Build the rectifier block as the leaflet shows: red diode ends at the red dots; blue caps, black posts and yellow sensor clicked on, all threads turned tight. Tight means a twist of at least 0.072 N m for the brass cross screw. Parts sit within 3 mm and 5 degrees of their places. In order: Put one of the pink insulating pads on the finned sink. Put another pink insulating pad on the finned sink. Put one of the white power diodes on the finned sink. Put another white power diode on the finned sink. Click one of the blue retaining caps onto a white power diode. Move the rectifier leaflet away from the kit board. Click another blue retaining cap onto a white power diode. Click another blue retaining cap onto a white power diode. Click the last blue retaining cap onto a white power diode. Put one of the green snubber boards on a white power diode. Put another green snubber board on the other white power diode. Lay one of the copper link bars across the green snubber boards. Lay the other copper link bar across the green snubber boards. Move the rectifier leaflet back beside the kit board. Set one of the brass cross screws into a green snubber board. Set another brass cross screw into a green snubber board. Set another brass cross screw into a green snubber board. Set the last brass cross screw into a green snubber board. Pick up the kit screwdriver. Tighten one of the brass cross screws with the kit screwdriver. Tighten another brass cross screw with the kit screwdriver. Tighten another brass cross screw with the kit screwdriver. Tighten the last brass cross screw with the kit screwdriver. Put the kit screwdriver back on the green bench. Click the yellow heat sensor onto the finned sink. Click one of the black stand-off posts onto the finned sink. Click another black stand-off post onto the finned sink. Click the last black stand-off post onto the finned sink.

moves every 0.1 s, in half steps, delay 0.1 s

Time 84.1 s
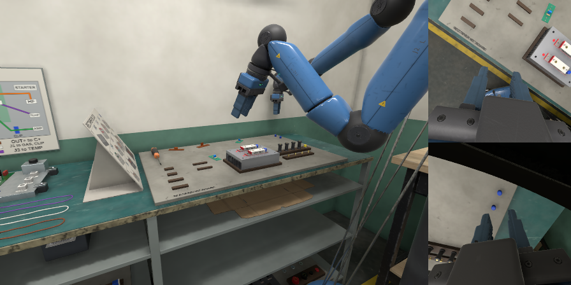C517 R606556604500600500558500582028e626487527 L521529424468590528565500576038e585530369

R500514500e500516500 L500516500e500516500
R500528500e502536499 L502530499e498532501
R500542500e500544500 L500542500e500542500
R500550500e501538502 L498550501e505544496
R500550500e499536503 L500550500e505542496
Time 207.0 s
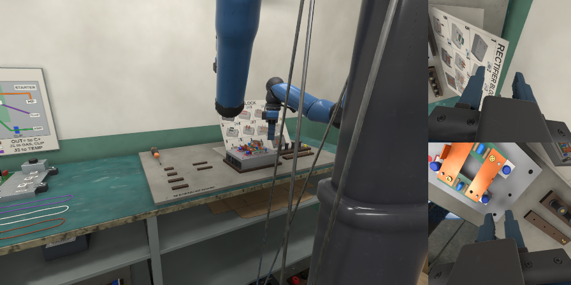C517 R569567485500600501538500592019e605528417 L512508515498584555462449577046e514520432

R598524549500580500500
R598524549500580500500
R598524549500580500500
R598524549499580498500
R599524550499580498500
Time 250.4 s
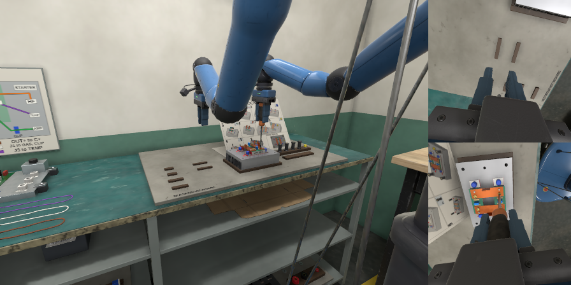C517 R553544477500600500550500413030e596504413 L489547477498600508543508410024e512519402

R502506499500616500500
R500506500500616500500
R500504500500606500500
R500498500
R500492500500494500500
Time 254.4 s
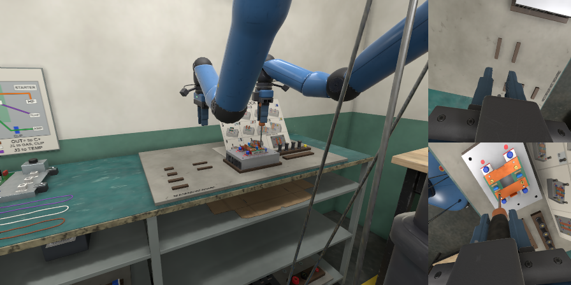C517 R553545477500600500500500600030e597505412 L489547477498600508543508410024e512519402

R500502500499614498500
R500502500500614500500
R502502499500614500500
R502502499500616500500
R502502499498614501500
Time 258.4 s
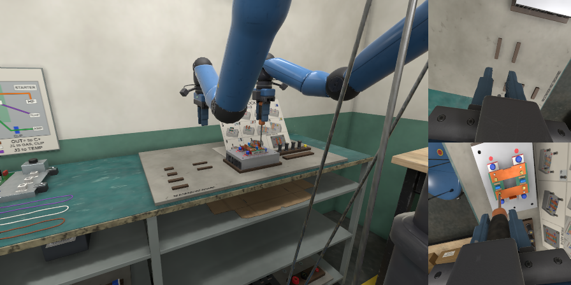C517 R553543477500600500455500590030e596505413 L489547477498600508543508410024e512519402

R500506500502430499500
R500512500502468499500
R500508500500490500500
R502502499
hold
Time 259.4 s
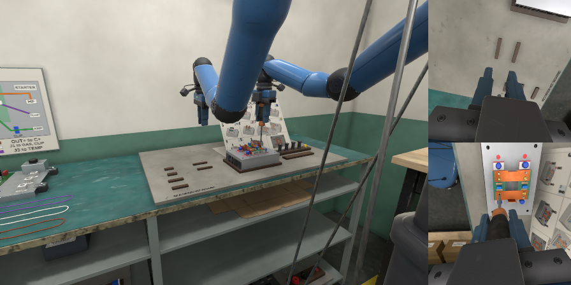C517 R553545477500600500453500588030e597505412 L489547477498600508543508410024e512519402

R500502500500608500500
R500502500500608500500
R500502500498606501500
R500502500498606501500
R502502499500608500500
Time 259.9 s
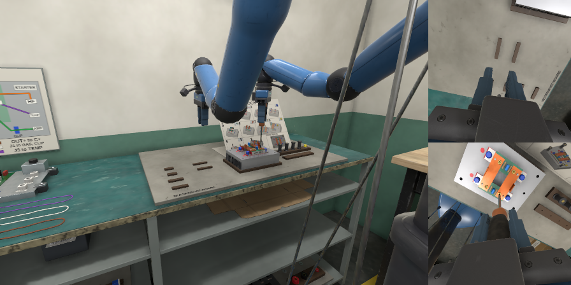C517 R553545477500600500549500587030e597505412 L489547477498600508543508410024e512519402

R502502499500608500500
R500502500500608500500
R500502500500608500500
R500502500500608500500
R500502500498606501500
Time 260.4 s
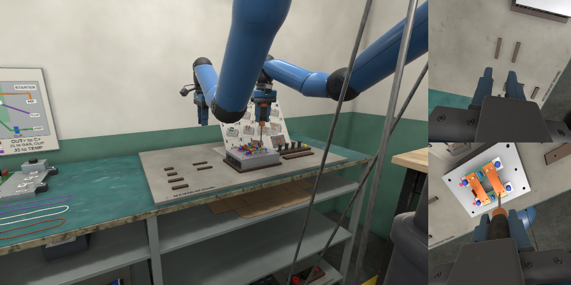C517 R553545477500600501600500505030e597505412 L489547477498600508543508410024e512519402

R502502499498606501500
R502502499500602500500
R502502499500578500500
R500502500500552500500
R500502500500540500500
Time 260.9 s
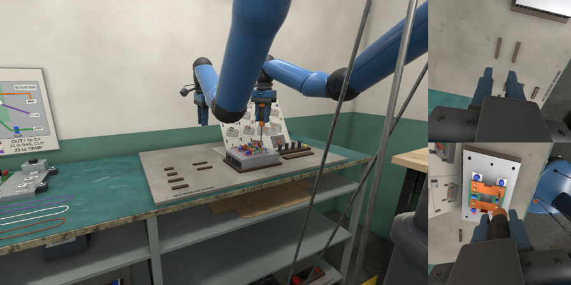C517 R553545477500600500570500428030e597505412 L489547477498600508543508410024e512519402

R500502500500536500500
R500500500500488500500
hold
hold
hold
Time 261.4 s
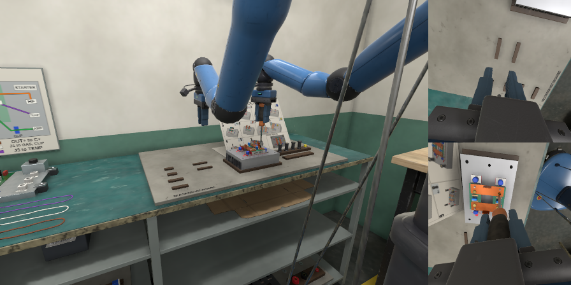C517 R553545477500600500566500425030e597505412 L489547477498600508543508410024e512519402

hold
R500494500500490500500
R501488502500474500500
R501480502500440500500
R500476500500404500500
R498478501500388500500
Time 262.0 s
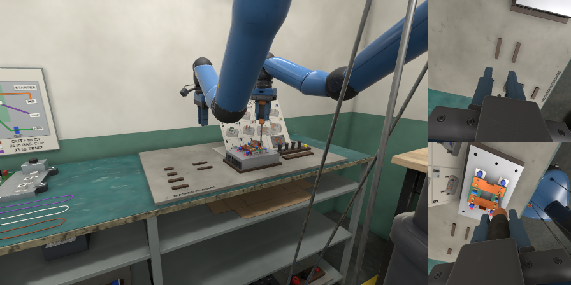C517 R553542477500600500587500451030e596504413 L489547477498600508543508410024e512519402

R496484506500388500500
R492492515499388498500
R488496521500386500500
R485498525500386500500
R486498527502386499500
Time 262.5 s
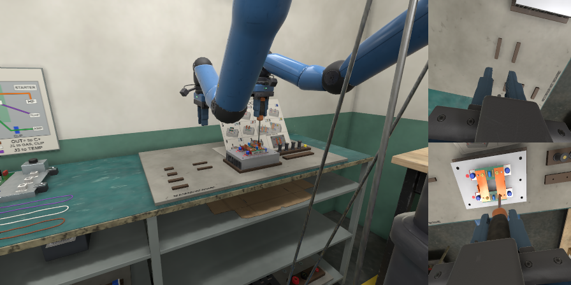C517 R551539481500600500584500555030e595500416 L489547477498600508543508410024e512519402

R484498527502386499500
R484500527500386500500
R487498524501386502500
R488498521501386502500
R492498517500386500500
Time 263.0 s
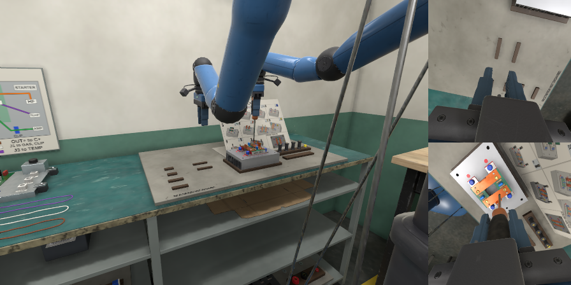C517 R547539488500600500490500600030e591490422 L489547477498600508543508410024e512519402

R494498512500386500500
R498504505500386500500
R500508500503394501500
R501506497503434501500
R501502497500478500500
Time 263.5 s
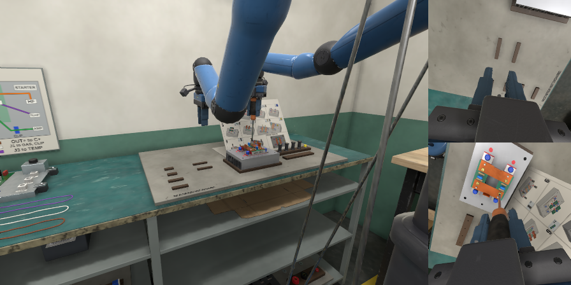C517 R546541490500600500410500544030e590486424 L489547477498600508543508410024e512519402

R500498500
R500498500500500500500
R500500500500498500500
R502504504500492500500
R503506507500488500500
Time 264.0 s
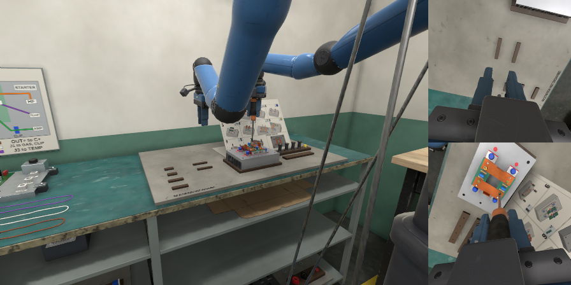C517 R546541491500600500408500539030e590486424 L489547477498600508543508410024e512519402

R503512505500492500500
R501516502500504500500
R500510500500546500500
R500504500500590500500
R500502500500608500500
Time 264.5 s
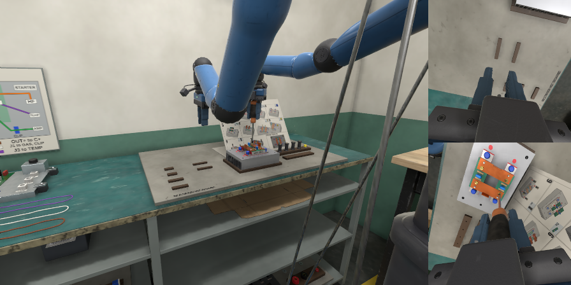C517 R546544492500600500417500556030e590484425 L489547477498600508543508410024e512519402

R500502500500612500500
R500502500500612500500
R501502497500612500500
R501502497500612500500
R500502500500612500500
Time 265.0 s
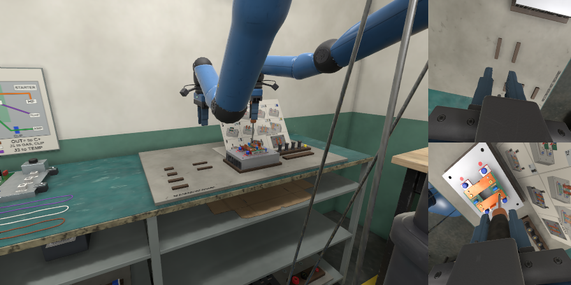C517 R546544491500600500510500600030e590484425 L489547477498600508543508410024e512519402

R500502500500612500500
R500502500500612500500
R499502498500612500500
R501502497500612500500
R502502499500612500500
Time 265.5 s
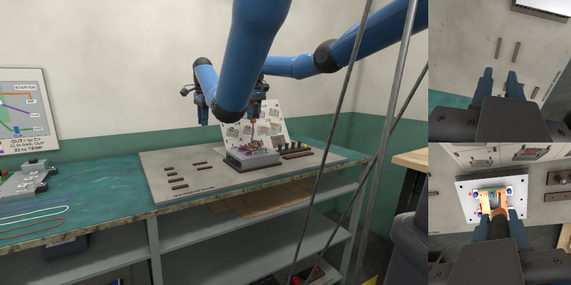C517 R546544491500600500592499539030e590484424 L489547477498600508543508410024e512519402

R500502500498612501500
R500502500498612501500
R501502497500612500500
R499502498500612500500
R499502498500612500500
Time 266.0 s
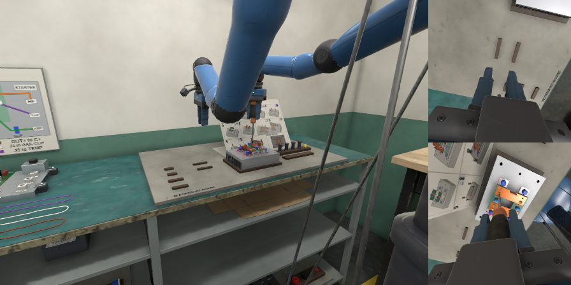C517 R546544491500600500578500438030e590484425 L489547477498600508543508410024e512519402

R499502498500612500500
R499502498501612502500
R500502500499612503500
R500502500499612503500
R500502500500612500500
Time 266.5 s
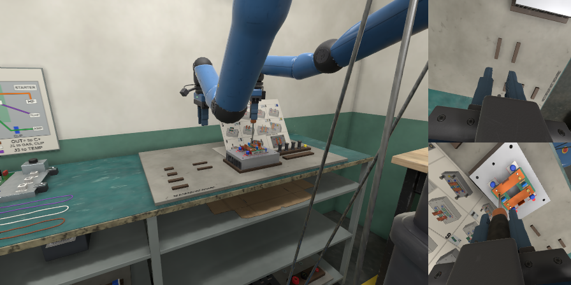C517 R546544491500600500494500400030e590484424 L489547477498600508543508410024e512519402

R499502498500602500500
R499496498500550500500
R500488500500490500500
R500488500500440500500
R500494500500406500500
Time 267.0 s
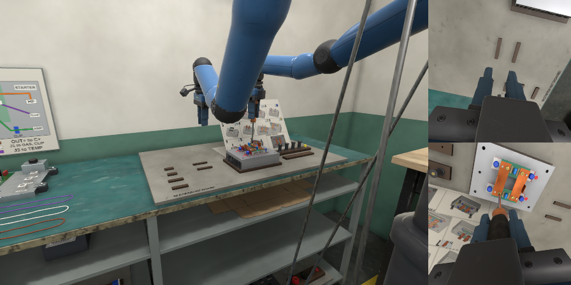C517 R546543492500600500444500417030e590485424 L489547477498600508543508410024e512519402

R499498498500392500500
R500498500500390500500
R502498499500390500500
R502498499500390500500
R500500500500390500500
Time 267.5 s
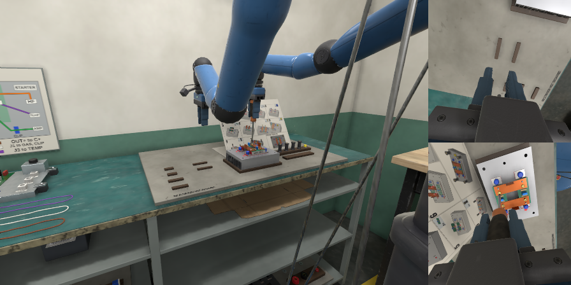C517 R546543491500600500542500409030e590485424 L489547477498600508543508410024e512519402

R500500500500390500500
R502498499500390500500
R501498497500390500500
R499498498500390500500
R500498500499390498500
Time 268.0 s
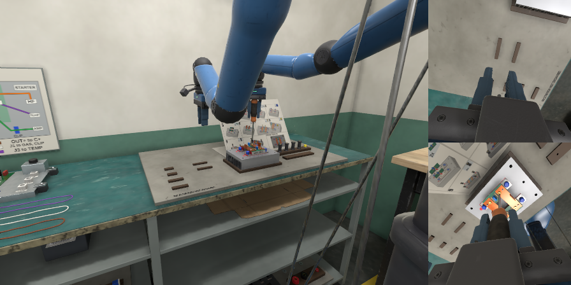C517 R546543491500600500600500491030e590485424 L489547477498600508543508410024e512519402

R500498500500390500500
R500498500500390500500
R502500499502390499500
R500498500502388499500
R499500498500390500500
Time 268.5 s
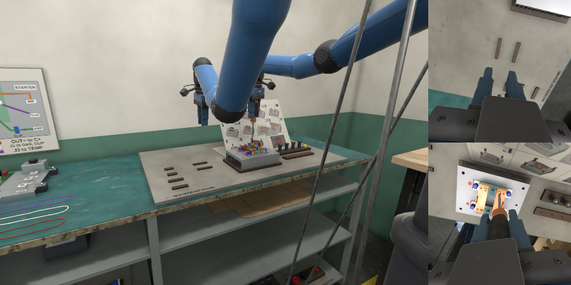C517 R546543491500600500557500582030e590485424 L489547477498600508543508410024e512519402

R500498500500390500500
R502498499500390500500
R502498499500390500500
R500500500500390500500
R500500500500396500500
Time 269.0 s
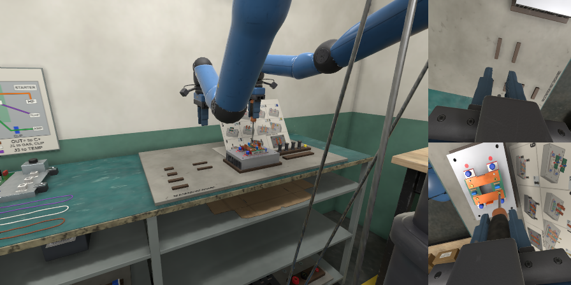C517 R546543491500600500457500590030e590485425 L489547477498600508543508410024e512519402

R499506498500430500500
R499510498500468500500
R500508500
R500502500500498500500
hold
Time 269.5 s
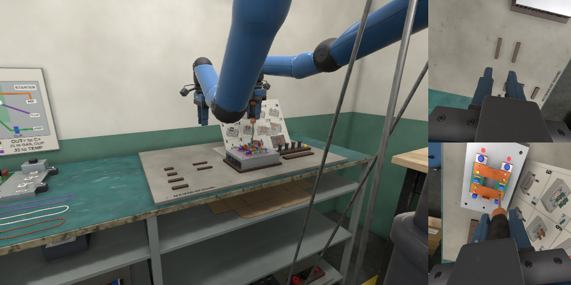C517 R546544491500600499422500563030e590484425 L489547477498600508543508410024e512519402

hold
R500502500500548500500
R500502500500596500500
R500502500500614500500
R502502499500616500500
R502502499500616500500
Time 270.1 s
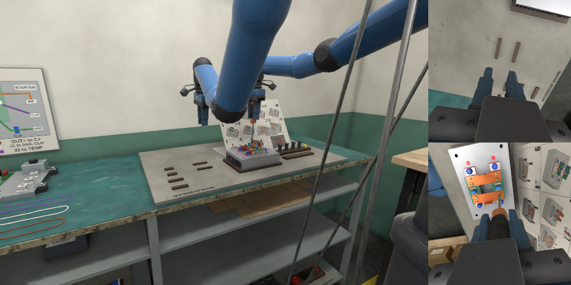C517 R546544492500600500458501591030e590484425 L489547477498600508543508410024e512519402

R500502500500616500500
R500502500500616500500
R500502500500616500500
R500502500500614500500
R500502500500614500500
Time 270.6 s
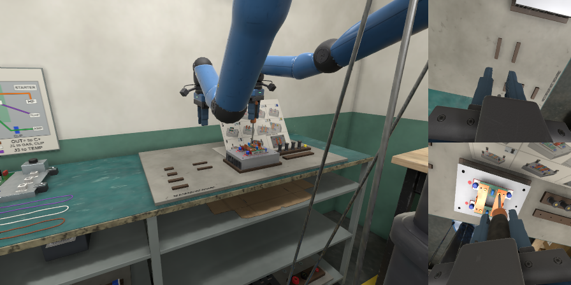C517 R546544491500600500562500579030e590484425 L489547477498600508543508410024e512519402

R501504497500616500500
R501504497500616500500
R500504500500614500500
R500504500500614500500
R500504500500616500500
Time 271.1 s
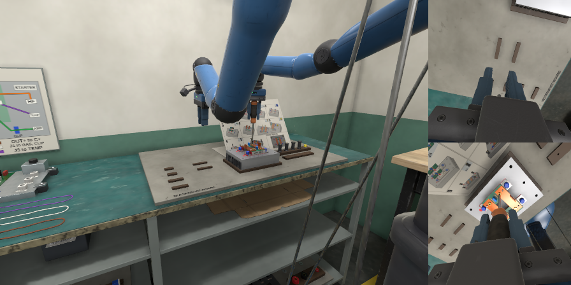C517 R546544491500600500596500470030e590484425 L489547477498600508543508410024e512519402

R500504500500614500500
R500504500501614502500
R500504500501616502500
R500504500500616500500
R500504500500616500500
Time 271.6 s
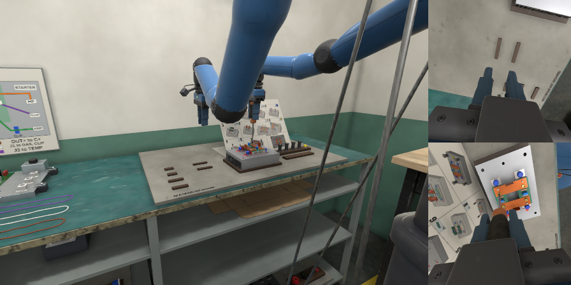C517 R546544491500600500518500402030e590484424 L489547477498600508543508410024e512519402

R500504500500616500500
R500502500501604502500
R500496500501552502500
R500490500500492500500
R500490500500440500500
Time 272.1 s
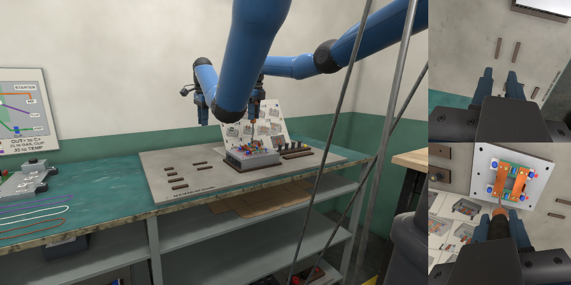C517 R546544491500600500434500425030e590485424 L489547477498600508543508410024e512519402

R499494498500406500500
R499498498500392500500
R500498500500390500500
R502498499500390500500
R502498499500390500500
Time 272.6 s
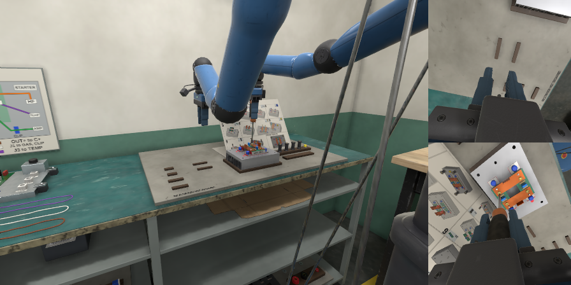C517 R546543491500600500512500401030e590485424 L489547477498600508543508410024e512519402

R502500499500390500500
R500500500500390500500
R499498498500390500500
R499498498500390500500
R502500499500390500500
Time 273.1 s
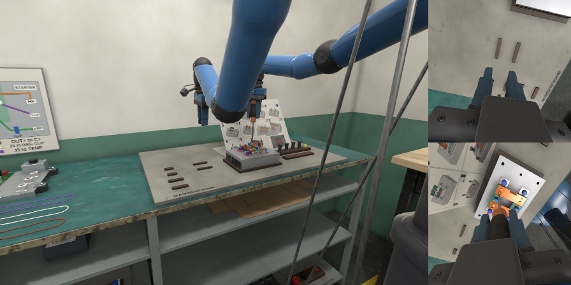C517 R546543491500600500592500461030e590485424 L489547477498600508543508410024e512519402

R502498499500390500500
R500498500500390500500
R500498500502390499500
R500498500502390499500
R501500497500390500500
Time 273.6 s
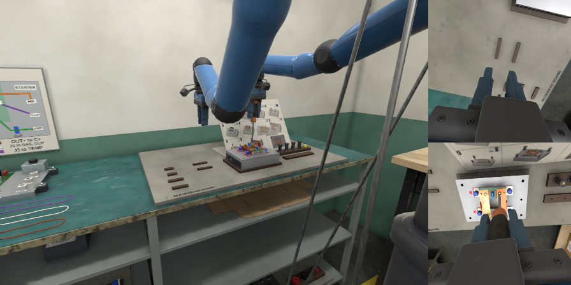C517 R546543492500600500580500561030e590485424 L489547477498600508543508410024e512519402

R500498500500390500500
R500498500500388500500
R500498500502388499500
R502500499502390499500
R499500498500390500500
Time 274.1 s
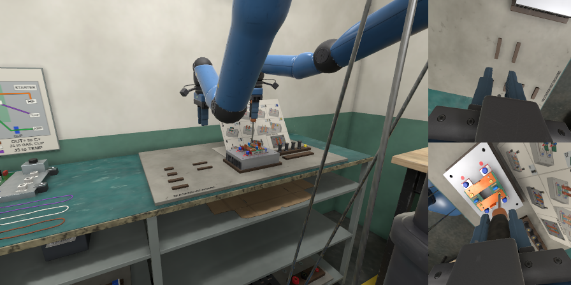C517 R546543492500600500486500599030e590485425 L489547477498600508543508410024e512519402

R499500498500398500500
R500504500500432500500
R500512500500476500500
R500508500500538500500
R500504500500588500500
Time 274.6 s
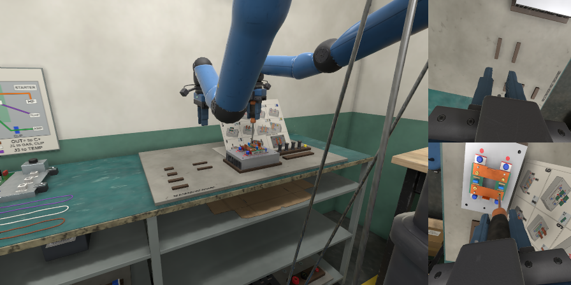C517 R546544492500600500424500565030e590484425 L489547477498600508543508410024e512519402

R502504499500610500500
R502504499500616500500
R500504500500616500500
R500504500500616500500
R502504499500616500500
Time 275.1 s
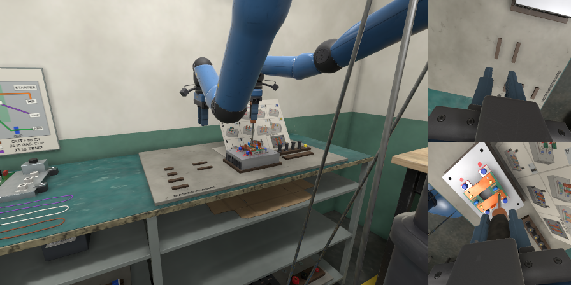C517 R546544491500600500511500599030e590484425 L489547477498600508543508410024e512519402

R502504499500616500500
R500504500500618500500
R500504500500616500500
R502504499500616500500
R502504499500616500500
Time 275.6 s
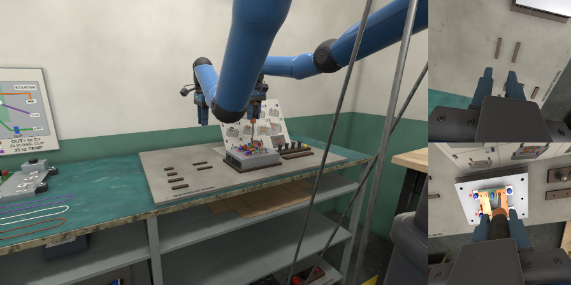C517 R546544491500600500594500535030e590484425 L489547477498600508543508410024e512519402

R500504500500616500500
R500504500500616500500
R500504500500616500500
R502504499500616500500
R502504499501616502500
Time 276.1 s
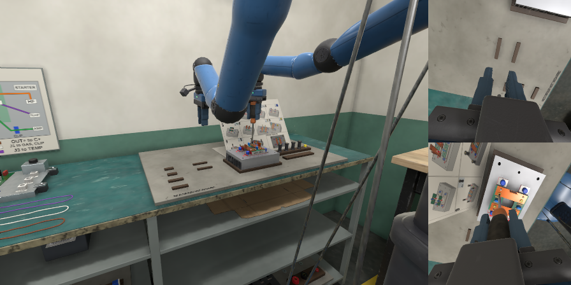C517 R546544491500600500574500433030e590484425 L489547477498600508543508410024e512519402

R500504500501616502500
R500504500500616500500
R500504500500616500500
R500504500500616500500
R500504500500610500500
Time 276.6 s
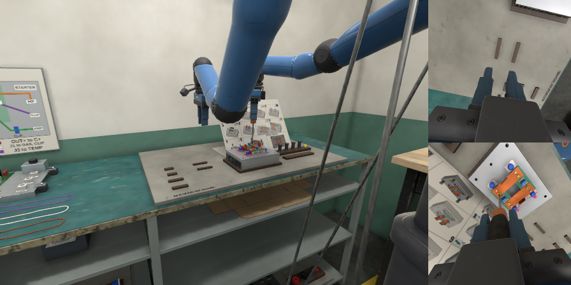C517 R546544491500600500475500403030e590484425 L489547477498600508543508410024e512519402

R500504500500568500500
R500504500500524500500
hold
hold
R500498500500488500500
